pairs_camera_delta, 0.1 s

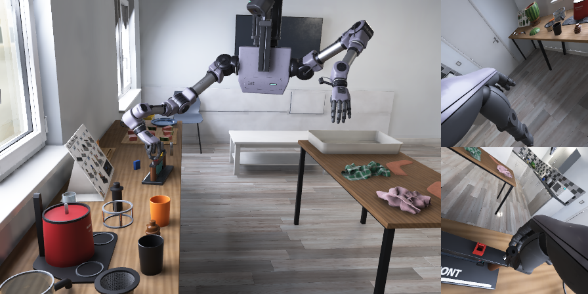R -337 49 1940, -1 96 28, 94 11 -32, 18, tips 15 29 124, 22 62 126, 5 61 125, -12 43 56, -28 40 51. L 504 -131 1708, -3 96 28, 16 -27 95, 96, tips 15 12 123, 26 -105 124, 5 -106 125, -16 -106 122, -40 -102 103. Base. Camera 743, 3 -96 -28

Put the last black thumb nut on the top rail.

R: position x=-2 y=+1 z=+1 rotation rx=+0.2 ry=+0.1 rz=+0.6 grip=-15 thumb thumb_x=+4 thumb_y=+27 thumb_z=-11 index index_x=-2 index_y=-18 index_z=-7 middle middle_x=+0 middle_y=-11 middle_z=-5 ring ring_x=+0 ring_y=+0 ring_z=+0 little little_x=+0 little_y=+0 little_z=+0 | L: position x=+0 y=+0 z=+0 rotation rx=+0.0 ry=+0.0 rz=+0.1 | base forward=+0 left=+0 turn_left=+0.0
